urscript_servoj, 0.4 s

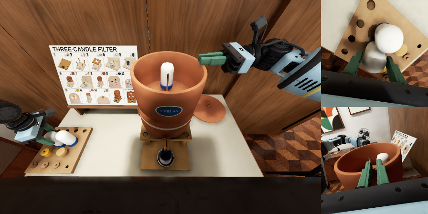R joints 108 57 -80 97 -10 52 -81, 510 -136 387, -2 100 -5, 100 2 0, 12. L joints 114 88 -108 106 85 -72 -49, 384 513 75, 1 -1 -100, -93 -38 0, 53. Torso joints 432. Base. Head 0 51. Camera 176 0 556, 63 0 -78, 0 -100 0
servoj([1.8898, 0.9973, -1.4020, 1.6954, -0.1809, 0.9131, -1.4148]) # right
rq_move(228) # right
servoj([1.9823, 1.5317, -1.8810, 1.8552, 1.4861, -1.2605, -0.8497]) # left
rq_move(132) # left
set_torso([0.432])
set_base([0.000, 0.000, 0.0000])
set_head([0.0015, 0.8876])

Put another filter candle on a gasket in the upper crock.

servoj([1.8917, 0.9970, -1.4084, 1.6940, -0.1887, 0.9154, -1.4098]) # right
servoj([1.9867, 1.5367, -1.8745, 1.8539, 1.4902, -1.2702, -0.8565]) # left
rq_move(173) # left
